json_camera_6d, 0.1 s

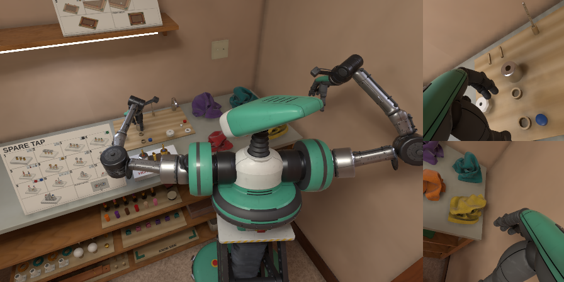R 433 -166 1005, 0 75 66, -5 -66 75, 96, tips 15 -12 123, 21 106 124, 4 106 125, -13 107 122, -28 104 102. L -390 -85 1311, 0 77 64, 58 52 -62, 59, tips 15 -9 125, 24 -83 126, 6 -84 126, -10 -40 66, -22 -39 59. Base. Camera 920, 0 -75 -66
{"right": {"position": [0.433, -0.166, 1.005], "rotation": [-0.999, 0.032, -0.036, -0.048, -0.656, 0.753], "gripper": 0.096, "thumb": [0.015, -0.012, 0.123], "index": [0.021, 0.106, 0.124], "middle": [0.004, 0.106, 0.125], "ring": [-0.013, 0.107, 0.122], "little": [-0.028, 0.104, 0.102]}, "left": {"position": [-0.390, -0.085, 1.311], "rotation": [0.814, -0.373, 0.446, 0.581, 0.521, -0.625], "gripper": 0.059, "thumb": [0.015, -0.009, 0.125], "index": [0.024, -0.083, 0.126], "middle": [0.006, -0.084, 0.126], "ring": [-0.010, -0.040, 0.066], "little": [-0.022, -0.039, 0.059]}, "base": [0.000, 0.000, 0.000]}

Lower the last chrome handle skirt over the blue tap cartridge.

{"right": {"position": [0.433, -0.166, 1.005], "rotation": [-0.999, 0.032, -0.036, -0.048, -0.655, 0.754], "gripper": 0.096, "thumb": [0.015, -0.012, 0.123], "index": [0.021, 0.106, 0.124], "middle": [0.004, 0.106, 0.125], "ring": [-0.013, 0.107, 0.122], "little": [-0.028, 0.104, 0.102]}, "left": {"position": [-0.406, -0.104, 1.359], "rotation": [0.819, -0.367, 0.442, 0.574, 0.538, -0.617], "gripper": 0.059, "thumb": [0.015, -0.009, 0.125], "index": [0.024, -0.084, 0.126], "middle": [0.007, -0.084, 0.126], "ring": [-0.010, -0.040, 0.065], "little": [-0.021, -0.039, 0.059]}, "base": [0.000, 0.000, 0.001]}
